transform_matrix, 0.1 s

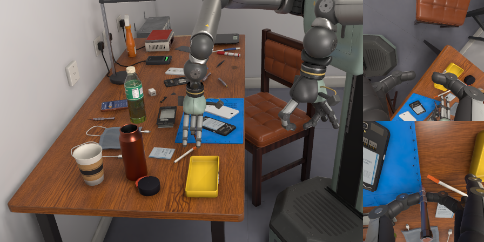R 614 -90 56, 6 -5 -100, 53 85 -1, 5, tips 0 -13 129, 23 81 144, 0 10 131, -23 81 144. L 473 288 217, 18 1 -98, 98 -2 18, 26, tips 0 23 129, 23 -102 129, 0 -21 131, -23 -102 129. Base. Camera 1066 996 770, -30 -81 -49, -92 39 -8
right matrix: -0.847 0.527 0.062 0.614 0.525 0.850 -0.048 -0.090 -0.078 -0.008 -0.997 0.056; gripper: 0.005; thumb: 0.000 -0.013 0.129; index: 0.023 0.081 0.144; middle: 0.000 0.010 0.131; ring: -0.023 0.081 0.144
left matrix: 0.017 0.983 0.184 0.473 1.000 -0.019 0.007 0.288 0.010 0.184 -0.983 0.217; gripper: 0.026; thumb: 0.000 0.023 0.129; index: 0.023 -0.102 0.129; middle: 0.000 -0.021 0.131; ring: -0.023 -0.102 0.129
base: 0.000 0.000 0.000

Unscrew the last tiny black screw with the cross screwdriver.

right matrix: -0.847 0.528 0.063 0.613 0.526 0.849 -0.047 -0.098 -0.078 -0.007 -0.997 0.062; gripper: 0.000; thumb: 0.000 0.008 0.112; index: 0.023 0.082 0.144; middle: 0.000 -0.023 0.098; ring: -0.023 0.082 0.144
left matrix: 0.017 0.983 0.184 0.473 1.000 -0.019 0.007 0.288 0.011 0.184 -0.983 0.217; gripper: 0.027; thumb: 0.000 0.024 0.129
